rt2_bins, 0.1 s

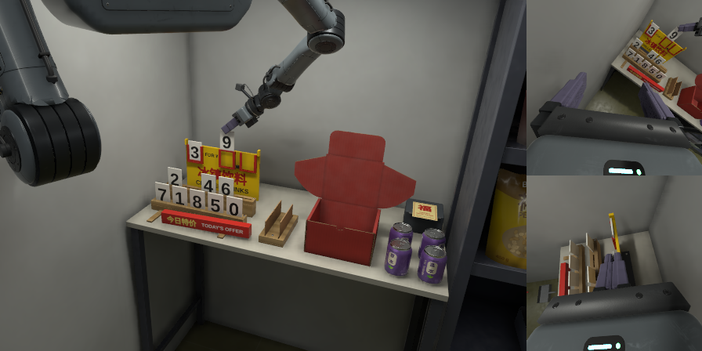R 481 -509 267, 65 38 -66, 50 -87 0, 4. L 293 98 418, 58 -50 -64, -56 -82 13, 94. Base. Camera -708 348 711, 69 -61 -39, -65 -76 4

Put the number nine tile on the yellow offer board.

0 128 128 124 128 128 128 255 128 128 128 128 128 128 0 128 128 128
